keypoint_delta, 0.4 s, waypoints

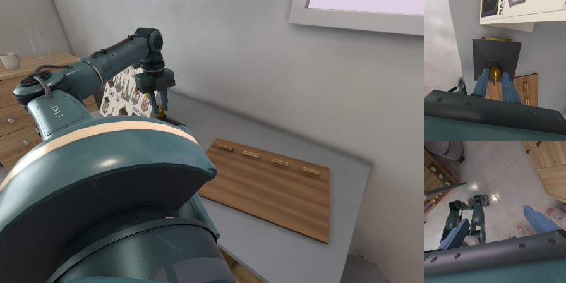R 372 186 -297, 0 100 0, 44 0 -90, 110. L -175 330 624, 0 100 0, 78 0 63, 26. Base. Head 64 37. Camera 1329, 0 60 80, 100 0 0

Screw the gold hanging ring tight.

R500500500 L500500500497500503503500496 B500500500 E499500
